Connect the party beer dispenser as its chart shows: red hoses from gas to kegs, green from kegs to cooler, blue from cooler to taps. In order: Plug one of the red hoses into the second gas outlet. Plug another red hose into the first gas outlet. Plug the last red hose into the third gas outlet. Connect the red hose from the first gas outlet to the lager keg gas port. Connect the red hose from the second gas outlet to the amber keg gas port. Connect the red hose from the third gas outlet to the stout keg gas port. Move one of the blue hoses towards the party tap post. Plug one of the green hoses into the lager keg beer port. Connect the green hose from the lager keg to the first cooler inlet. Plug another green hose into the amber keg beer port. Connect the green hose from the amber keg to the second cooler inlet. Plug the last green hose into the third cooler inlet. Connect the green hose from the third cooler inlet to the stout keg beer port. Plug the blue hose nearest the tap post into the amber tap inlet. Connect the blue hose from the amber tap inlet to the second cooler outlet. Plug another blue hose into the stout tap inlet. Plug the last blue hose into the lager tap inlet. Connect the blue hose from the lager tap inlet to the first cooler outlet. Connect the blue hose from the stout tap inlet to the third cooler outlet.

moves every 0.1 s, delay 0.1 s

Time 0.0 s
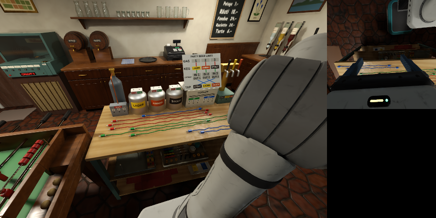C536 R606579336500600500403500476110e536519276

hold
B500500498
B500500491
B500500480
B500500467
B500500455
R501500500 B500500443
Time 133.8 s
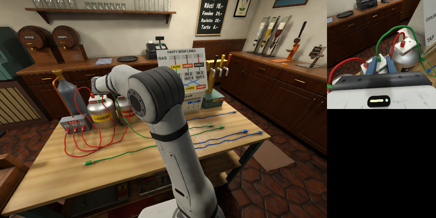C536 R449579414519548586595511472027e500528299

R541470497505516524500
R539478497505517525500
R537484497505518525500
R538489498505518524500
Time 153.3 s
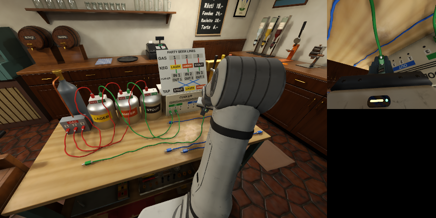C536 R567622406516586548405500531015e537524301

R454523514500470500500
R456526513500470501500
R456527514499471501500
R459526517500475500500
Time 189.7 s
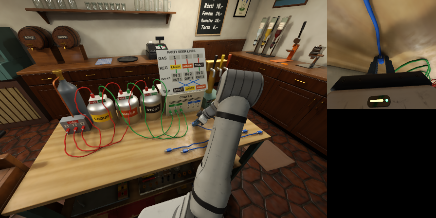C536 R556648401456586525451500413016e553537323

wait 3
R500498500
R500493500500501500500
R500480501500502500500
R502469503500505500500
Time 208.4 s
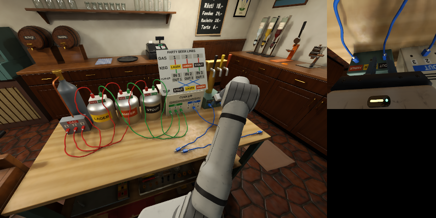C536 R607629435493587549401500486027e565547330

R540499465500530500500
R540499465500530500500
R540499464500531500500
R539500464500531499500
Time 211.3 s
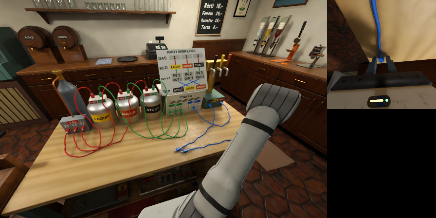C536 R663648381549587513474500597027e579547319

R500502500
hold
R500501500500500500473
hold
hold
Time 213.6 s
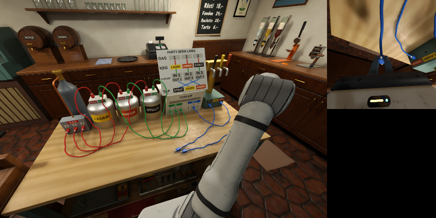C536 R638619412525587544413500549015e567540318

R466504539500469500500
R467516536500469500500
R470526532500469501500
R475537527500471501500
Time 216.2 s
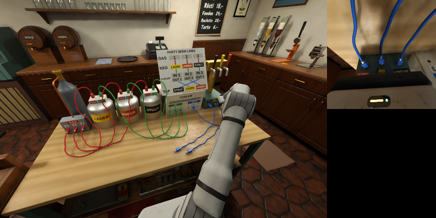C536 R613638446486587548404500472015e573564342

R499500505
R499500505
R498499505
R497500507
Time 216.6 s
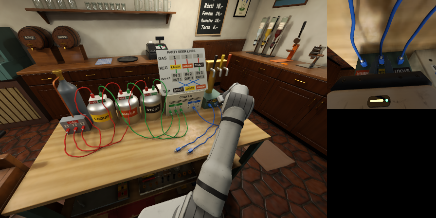C536 R612638448486587548404500472015e573566343

R497500507
R497500507
R497500507
R497500509
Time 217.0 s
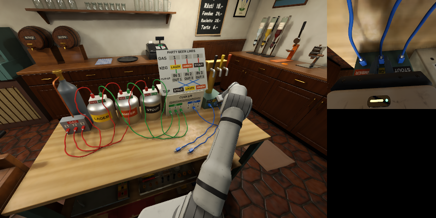C536 R612638450486587547404500472015e573568345

R496500510
R496500510
R496500511
R499501501501500500500
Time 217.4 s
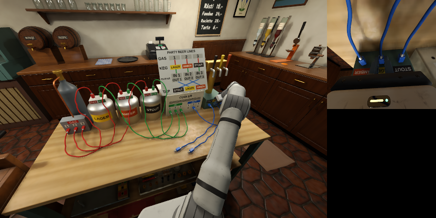C536 R611638451486588546404499472015e573570346

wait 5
R499500501
R499500500
hold
hold
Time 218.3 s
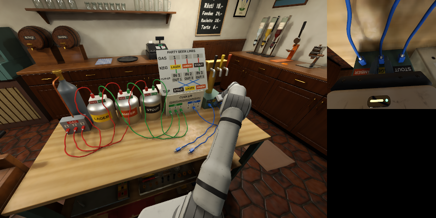C536 R611638451486587548404500472015e573568345

R499500500501500500515
R499500500501500500512
hold
hold
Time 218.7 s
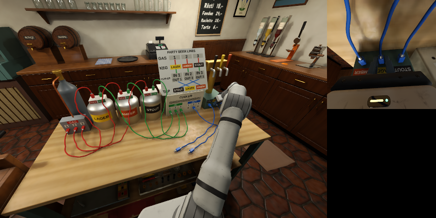C536 R611638451486586548404500472029e573567344

hold
hold
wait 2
R501497498
R501493495
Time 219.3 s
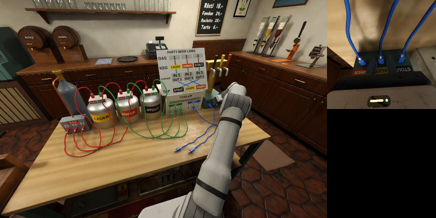C536 R611638450486586548404500472027e573567344

R500484487500499500500
R496477478499497500500
R483480464500491500500
R469489453500483500500
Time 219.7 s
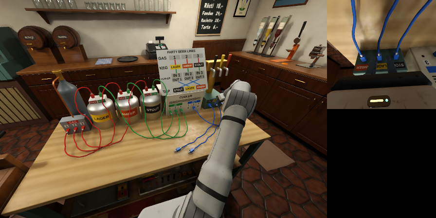C536 R608630441483586547406500466027e570557337

R463495448500476500500
R462498450499471500500
R463501451499469500500
R462501451499469500500
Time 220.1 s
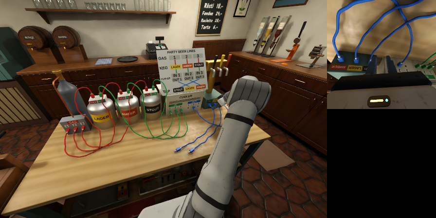C536 R595629422469587539422501437027e566546328

R463500450499469500500
R463499450499468500500
R464499450499468501500
R464500450499468501500
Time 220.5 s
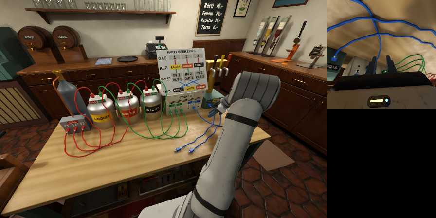C536 R577629399454587519462501407027e559536318

R464500450499468500500
R465500449499469500500
R466499449499469500500
R466500449499468500500
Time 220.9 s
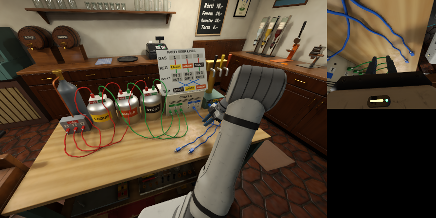C536 R562629377450587497506500400027e552530310

R466500449500468500500
R467500450500469500500
R467501450499474500500
R469503454499480500500
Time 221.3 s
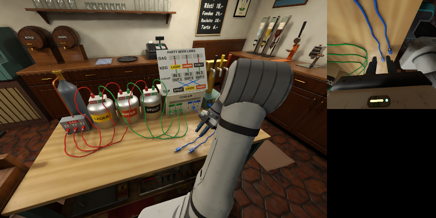C536 R548629356456587477547501412027e543525300

R478509468499488500500
R489515483499494500500
R496514495
R499508498
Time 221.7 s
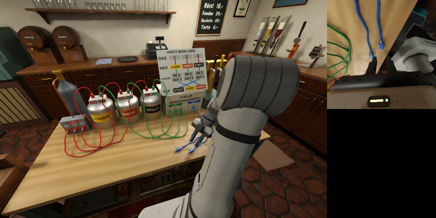C536 R542634347459587471557500418027e540523297

R500503500
hold
R500500500
hold
R500501500
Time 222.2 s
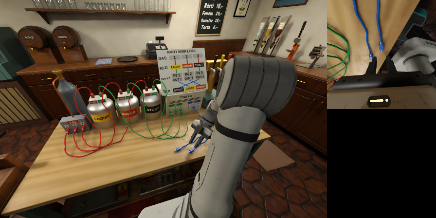C536 R542635347459587471557500418027e540523298

R500504500
R500508499
R501515499500501500500
R501521500
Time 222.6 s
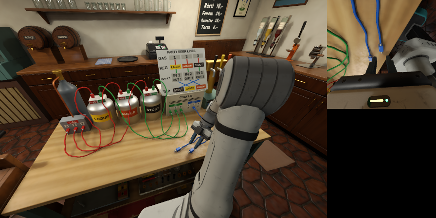C536 R542638347459587471557500418027e541524300

R501521500
R500518500
R500514500
R500511500
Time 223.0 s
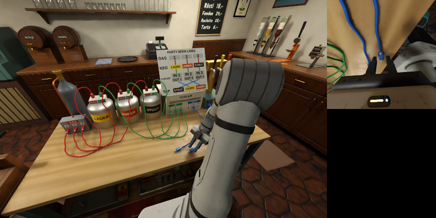C536 R542646347459586471557500418027e543526306

R500507500
R500504500
hold
R500502500501500500473
hold
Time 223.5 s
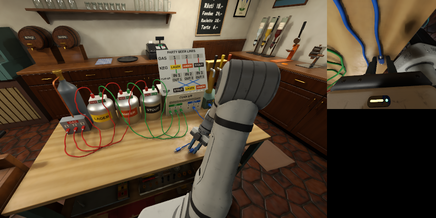C536 R542648347459586471557500418027e544527307

hold
hold
hold
hold
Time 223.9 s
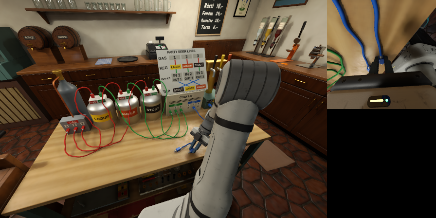C536 R542648346459587472557500418015e544527307

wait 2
R499498501
R499492502500501500500
R500477506500502500500
R502467513500505500500
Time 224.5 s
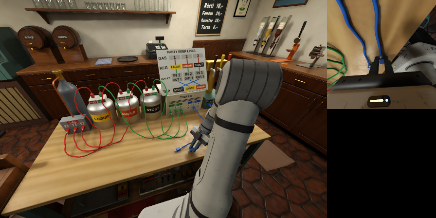C536 R542644348458587472556500417015e542526304

R504472526500515500500
R506484538500525501500
R507492542500530501500
R506495540500531501500
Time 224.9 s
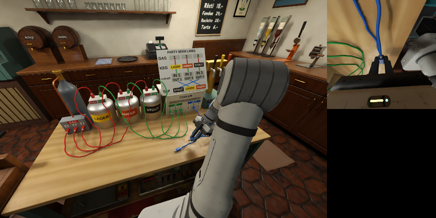C536 R544635361452586486527500404015e544526304

R506496539501531500500
R507496540501531500500
R508496539501531500500
R508497539500531500500
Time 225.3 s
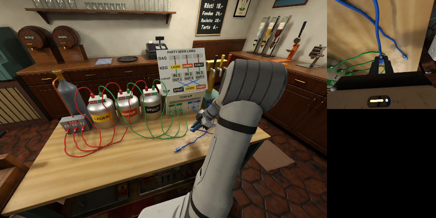C536 R547634378451586509482500402015e545527306

R508498538500530500500
R508499539501530500500
R509499539501531500500
R509500538501531500500
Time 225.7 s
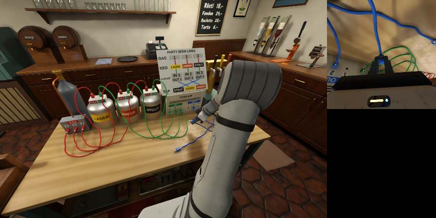C536 R551633395459586530441500419015e545528308

R510501538501531500500
R510503537500530500500
R510507538500530500500
R509510539501529499500
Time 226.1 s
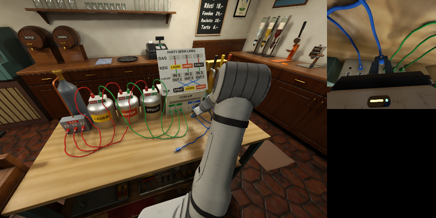C536 R555635411476586544412499453015e544530314

R504508537501520499500
R498506531500511500500
R496503520
R497501510
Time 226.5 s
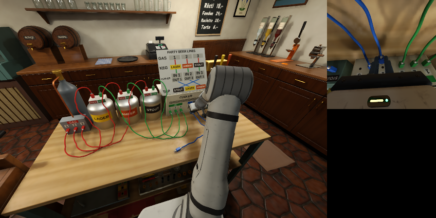C536 R555638424486587548404500472015e543534322

hold
R499500501
hold
hold
